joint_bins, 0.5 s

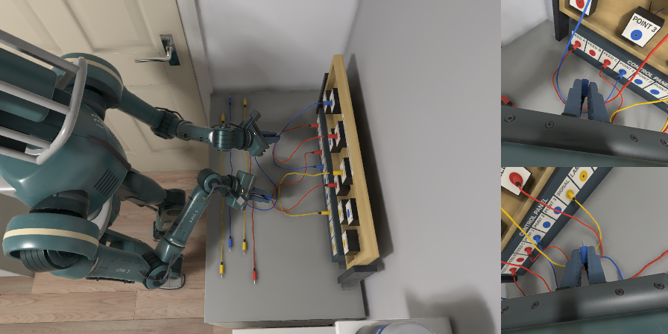R joints 25 3 -50 99 -20 -81 -94, 525 -10 108, 79 -4 -61, -37 -83 -42, 11. L joints 24 6 -29 106 -25 -90 -133, 559 173 168, 73 34 -60, 42 -91 0, 11. Torso joints 425. Base. Camera 492 -411 1173, -1 43 -90, 100 -3 -3

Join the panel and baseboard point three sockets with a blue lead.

161 143 132 49 193 255 105 0 163 137 136 77 194 186 81 0 129 128 128 128
